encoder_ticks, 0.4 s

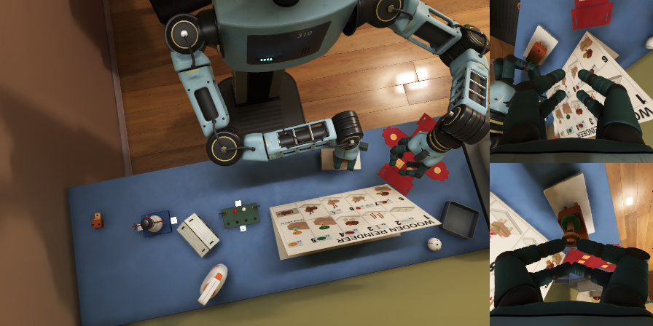R joints 67 -3 -83 91 56 -82 -59, 382 174 847, 17 28 -94, -86 50 0, 13, tips 19 -15 109, 19 14 109, -19 6 108, -19 -6 108. L joints 44 61 -26 116 -97 102 73, 450 267 968, 16 -22 -96, 86 51 3, 17, tips 18 17 131, 19 -16 131, -19 -17 131, -19 16 131. Torso joints 641. Base. Camera 529 -186 1869, -18 4 -98, 19 98 0
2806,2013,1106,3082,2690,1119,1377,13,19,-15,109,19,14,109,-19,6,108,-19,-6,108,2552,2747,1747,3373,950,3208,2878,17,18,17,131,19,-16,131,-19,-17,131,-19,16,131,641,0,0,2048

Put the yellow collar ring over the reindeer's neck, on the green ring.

2803,2013,1102,3082,2684,1124,1378,0,19,-11,108,19,10,107,-19,5,107,-19,-5,107,2552,2747,1748,3373,950,3208,2877,17,18,17,131,19,-16,131,-19,-17,131,-19,17,131,641,0,0,2048
